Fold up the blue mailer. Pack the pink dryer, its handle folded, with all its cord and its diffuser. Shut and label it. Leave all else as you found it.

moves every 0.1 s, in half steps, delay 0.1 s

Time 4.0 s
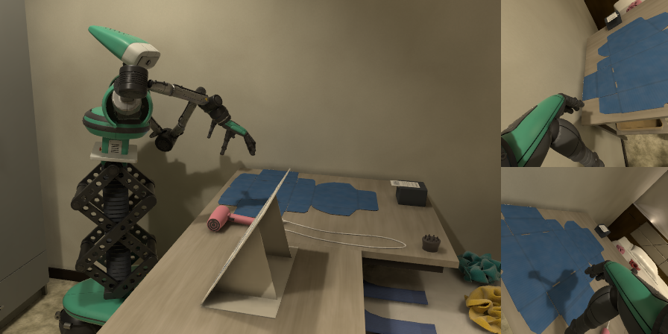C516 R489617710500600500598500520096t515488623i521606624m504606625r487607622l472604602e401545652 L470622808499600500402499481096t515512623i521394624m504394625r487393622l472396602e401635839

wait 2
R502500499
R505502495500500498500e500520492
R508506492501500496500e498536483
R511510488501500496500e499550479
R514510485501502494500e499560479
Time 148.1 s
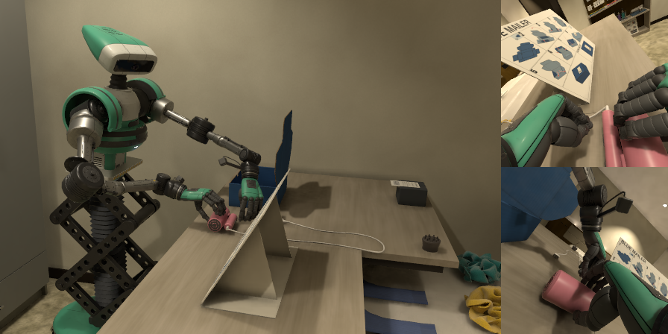C516 R471659647556581486579442480046t512514624i521575625m504576625r487574622l472572609e375614592 L496654639484599494479502598000t514451621i522450625m504451624r488449622l473447609e453598734

R500494498 L529416539500480498500t503490494i498510495m500504498
R500484498 L524436566503476495500t501498498i499506498m500501500
R502466500t502531493 L519458594506472493500t500506501i499501500m500499501
R503446503 L512468606506470491500t500505501i500501500
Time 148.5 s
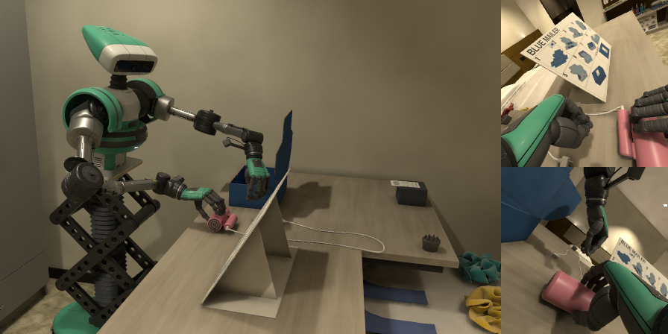C516 R471656647556581486579442480033t512523623i521570625m504571624r487571621l472572609e375613591 L501641651488599494463501593000t514454621i523449626m503451625r488449622l473447609e459594751

R512420501499498498500t503522495i500486497m500491499l500497500 L510474612508468492500e507480617
R523396500499494498500t502483505i500510502m500505502r500503501l500502500 L512476613508468492500e499476607
R532380498500492498500i500512503m500506503 L513478609508468492500t500501500e494476596
R523418500 L509486570505480495500
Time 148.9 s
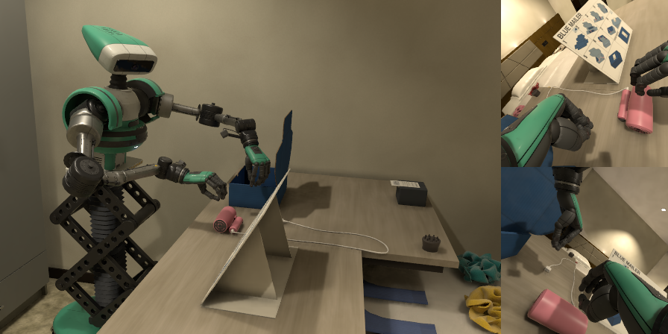C516 R475637647558581487579441483023t515530623i521567624m504569624r487571622l472573609e377607589 L504635673496600497443501582000t514458622i522451625m504450625r488449622l473447609e459589773

R508466500 L503496528
R500496500
L500500498502500500500
hold
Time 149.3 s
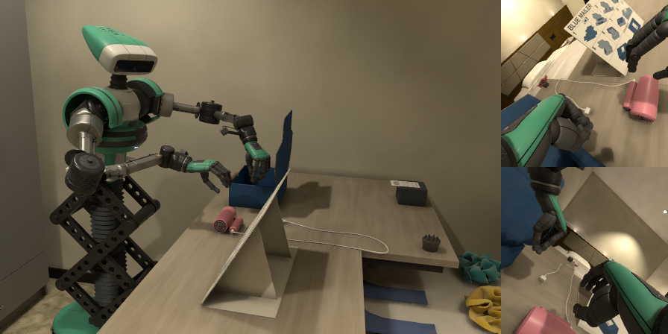C516 R476633647558581488579441483033t515523624i521571625m504571625r487572622l472574609e378606588 L505635677497600498441500580000t513458622i522451625m504450625r488449622l473447609e459589776

Lm500501500
R498502501t500496500i500504500m500504500r500504500l500503500 L501498513500498500500
R492514500501502504500t500491500i500509500m500509500r500509500l500509500 L507494547500490498500
R484528500502502509500t500486500i500514500m500514500r500513500l500514500 L512492582503484497500
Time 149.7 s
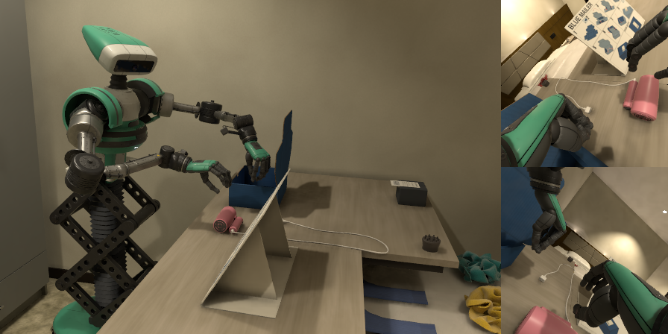C516 R476634647557581488579442483040t515520624i521575625m504575626r487575622l472577609e378606588 L505634681497600498439500579000t513459622i522451625m504451626r488449622l473447609e458589779

R481534503503502511500t500486500i500513500m500513500r500513500l501510500 L513492600503482497500
R481534503501504511500 L512492604502482499500
R481532501501504511500l501501500 L517492603502482499500e469486571
R484534500501504511500l500501500 L519494604502482499500t501499500
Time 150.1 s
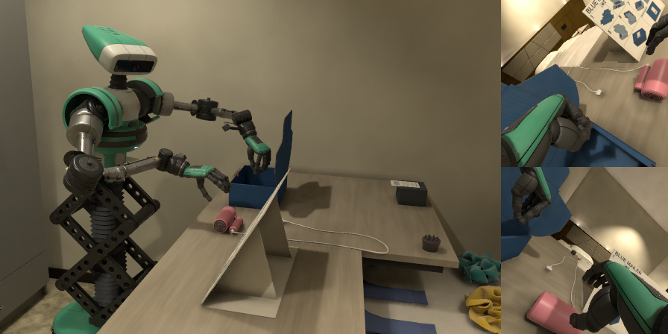C516 R472641648551585488583448480066t515506624i521587625m504587626r487588622l473588609e376608589 L509633701500600499429500570000t513459622i522451625m504451626r488449622l473447609e453587794

R488536497501502511500l500502500 L523496605500482500500
R497538497502502509500 L524500607500484500500
R507540498l500501500 L526500608500486500500
R515542498 L528500608502486500500
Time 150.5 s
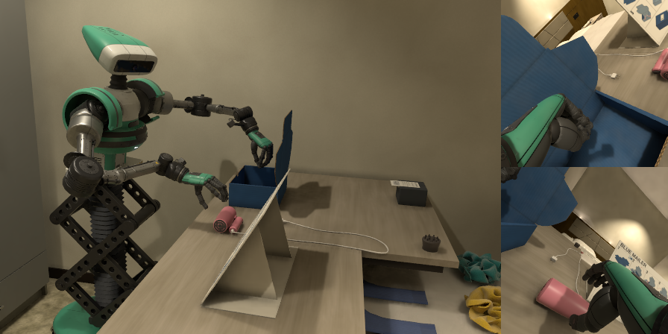C516 R471650647545588489586453478067t515505624i521587625m504587626r487588622l473589609e376610589 L515632725501600499421501561000t513458622i522451625m504451626r488449622l473447609e445586807

R520544495 L528500608501484502500
R520542493e510510509 L526502610500484500500e460484541
R517534496 L526500610500484500500
R515526498 L524500609500484500500
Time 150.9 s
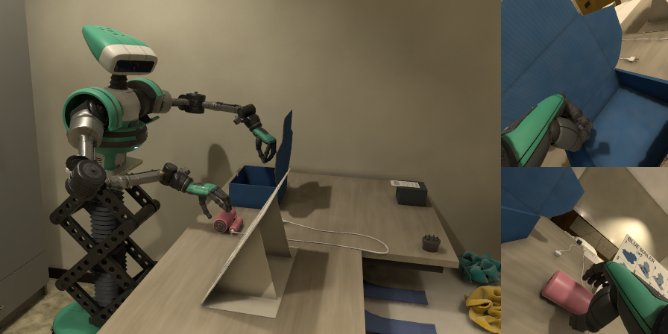C516 R475657646546588489586453478067t515505624i521587625m504587626r487588622l473590609e378612591 L520633747500600500414500551000t513458622i522451625m504451626r488449622l473447609e437583816

R511524497 L518506608500486500500
R511522497 L511512608500488500500
R509518498 L503518608500488500500
R506512500 L497522609500490500500
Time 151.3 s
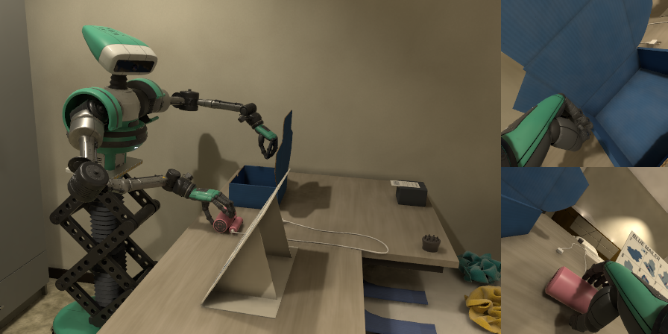C516 R477661646546588489586453478066t515506624i521587625m504587626r487588622l473590609e379614593 L522636769500600499410500544000t513458622i522451625m504451626r488449622l473447609e429582822

L494524610502490500500
R500504498 L494520596502492500500
L498514557500494500500
hold
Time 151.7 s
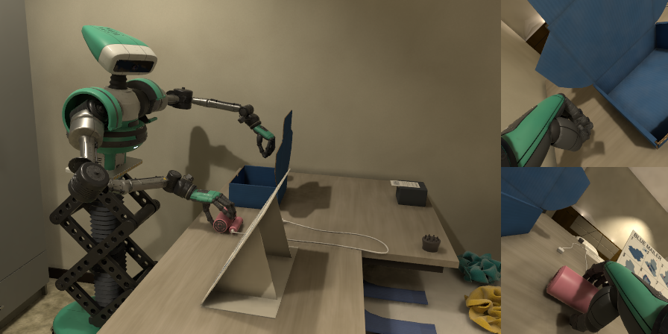C516 R477662646546588489586453478066t514506624i521587625m504587626r487588622l473590609e379614593 L521639785500600499408500539000t513458622i522451625m504451626r488449622l473447609e422581826

hold
hold
hold
Rt501499501 Li499500500
Rt501505500i500496500m500496500r500497500l500497500
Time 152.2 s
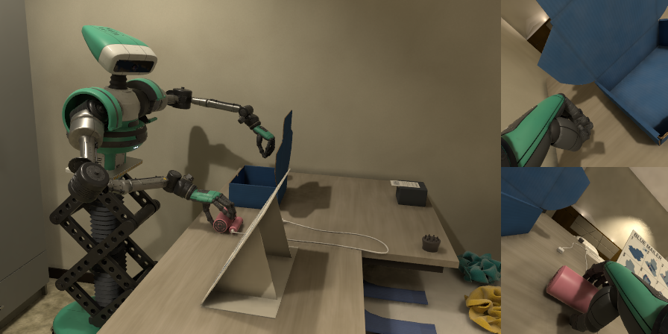C516 R477661646545588489586453478066t515506625i521587625m504587626r487588622l473590609e379614593 L521639785500600500408500539000t513458622i522451625m504451626r488449622l473447609e422581826

R500504498500500502500t500510500i500491500m500490500r500491500l500491500
Rt500511500i500488500m500488500r500488500l500489500
R502502500501500504500t500511500i500501500m500501500r500488500l499489500 Li500501500
R500502500501500504500t500502500i500499500m500499499r500499500l499497500 Lt501499500
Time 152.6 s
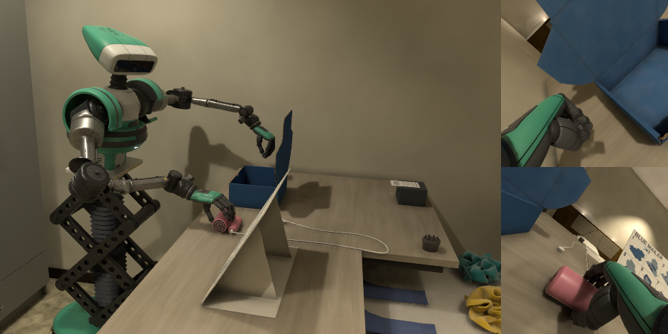C516 R478662645544589489586455478053t515512625i521581626m504581626r487579622l473578609e379614593 L522639785500600500408500539000t513458622i522450626m504451626r488449622l473447609e422581826

R498504500501500504500t501517497i500493499m500496498r500498499
R500502500501500504500t502530493i500483498m500490498r501496499l500502500
R500502500501500504500t503536490i500479497m500488498r501494499
R500502500503500505500
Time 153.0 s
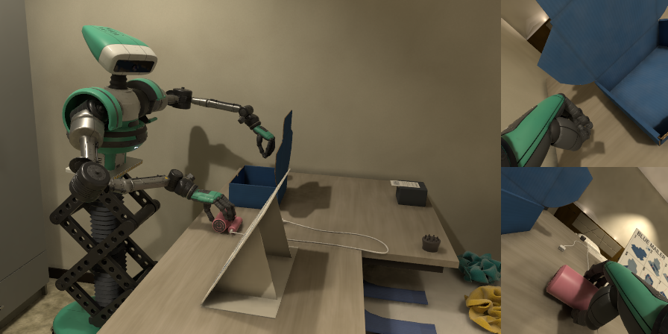C516 R478662645542590489588457478051t516515624i521582625m504582625r487580622l472578609e380614593 L522639785500600500408500539000t513458622i522450626m504450626r488449622l473447609e422581826

R500502500503500505500t502536490i499478497m500487498l500498500
hold
R500504500500500506500i499478496
Rt503537489m501487498
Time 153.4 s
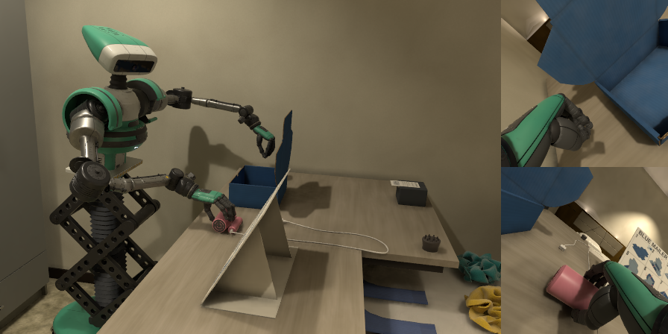C516 R478662645539591490589459479051t515515624i520581625m503581625r488580621l472577609e380613593 L521639785500600500408500539000t513458622i522450626m504450626r488449622l473447609e422581826

Lt501499500
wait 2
R498488500
R500470500
R502454500 L500498500
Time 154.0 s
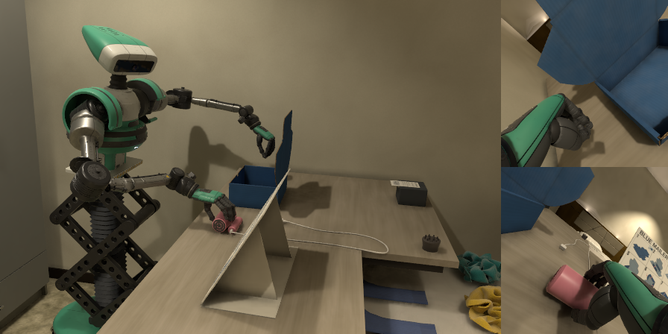C516 R477660645538592490589460478051t516515625i521581625m504581625r488579622l472577609e380613592 L522639785500600500408500539000t513458622i522450626m504450626r488449622l473447609e422581826

R504442501
R510416501501498496500e510470486
R518388503501494490500t501537489e514462485
R524372504499492487500e516460486
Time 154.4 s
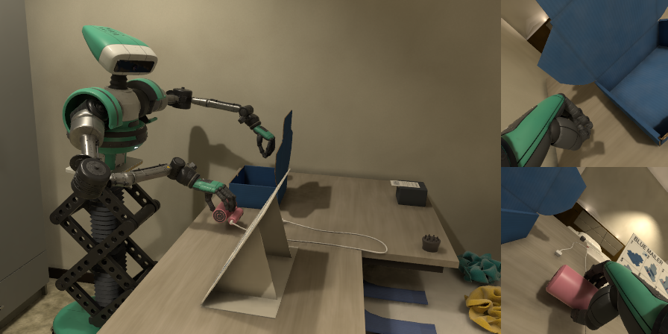C516 R479647646540591491589459479051t516515625i520581625m504581625r488579622l472577609e382607590 L522639785500600500408500539000t513458622i522450626m504450626r488449622l473447609e422581826

R524372502497492487500e517464490
R526372503497492487500e520466493
R524374504497492487500e522466493
R523374508499492487500e528468497
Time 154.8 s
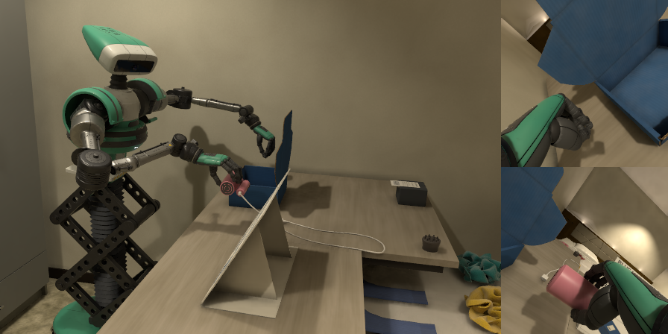C516 R485619646549587492586450486051t516515625i520581625m504581625r488579622l472577609e386600588 L522639785500600500408500539000t513458622i522450626m504450626r488449622l473447609e422581826

R524374510499492487500e532470502
R524372521498492485500t500537489e541472508
R521368532498492483500e550472515
R517368546499492481500e562474524
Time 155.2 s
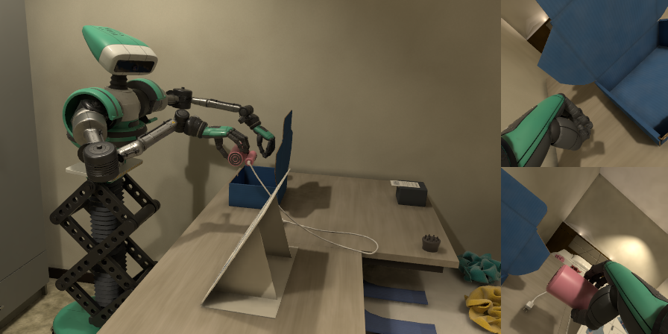C516 R490597649556582493582443490051t516515625i520581625m504581625r488579622l472577609e394594589 L522639785500600500408500539000t513458622i522450626m504450626r488449622l473447609e422581826

R517368556501494480500e570470532
R518368560501494480500
R517366562499492481500
R516366560499492481500 Lt501499500
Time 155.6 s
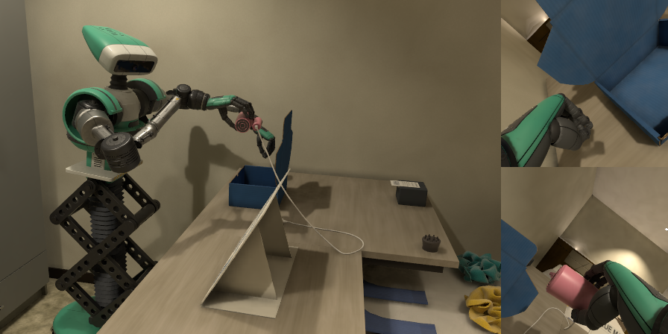C516 R495567662568573496573432495051t515515625i520581625m504581626r488580622l472577609e409588597 L522639785500600500408500539000t513458622i522450626m504450626r488449622l473447609e422581826

R516366560499492481500e563446551 Li499502499
R515368562501492480500e555438551
R517370564501492480500e550436556
R518378569499492479500e546442561
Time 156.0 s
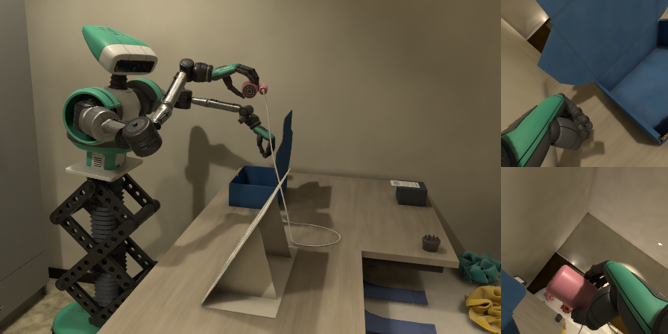C516 R498543673576565500565424499051t515515625i520581625m504581625r488580622l472577609e421576608 L522639785500600500408500539000t513458623i521450625m504450626r488449622l473447609e422581826

R517388577499494479500e542442569 Li500502500
R517408587501494482500e537448572
R515422593501496482500e532450576
R517440601501498482500e529460582
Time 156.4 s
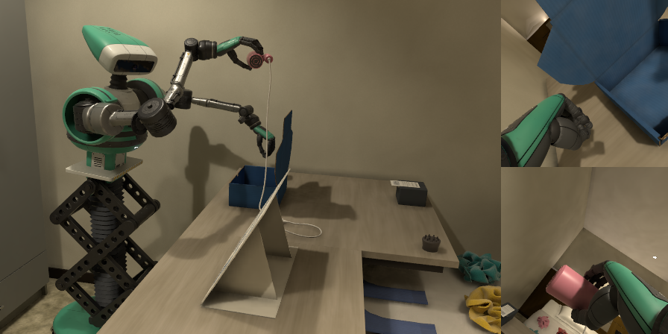C516 R503522689583556503556417502051t515515625i520581625m504581625r488580622l472577609e429564623 L522639785500600500408500539000t513458623i522449626m504450626r488449622l473447609e422581826

R517448610501498480500e525462589
R518460616501498480500e520468592
R517466618501498480500e513466592
R517474618503498482500e500456587
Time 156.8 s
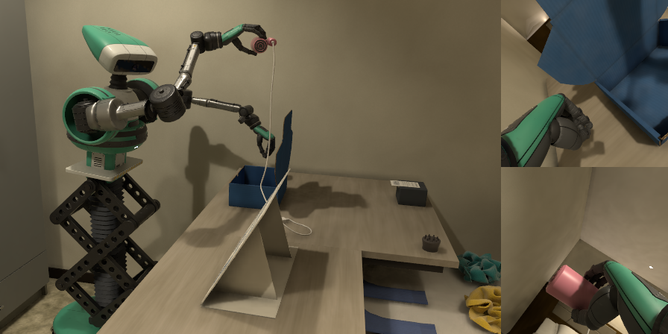C516 R507511711589545504545411502051t515515625i520581625m504580625r488580622l472577609e433557641 L522639785500600500408500539000t513458623i522450626m504450626r488449622l473447609e422581826

R515482611503498482500t500538489i500480497e488440578
R510506589501500490500e483448558
R506526564500500498500e484460539
R504526532e491480518
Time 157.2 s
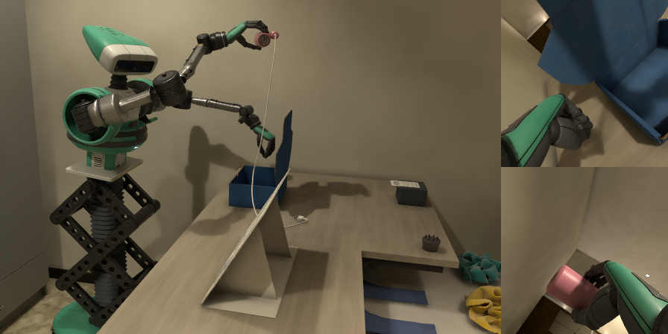C516 R510510732593537504537407502051t515515625i521581625m504580626r488580622l472577609e431546654 L522639785500600500408500539000t513458623i522450626m504450626r488449622l473447609e422581826

R504512509
hold
hold
hold
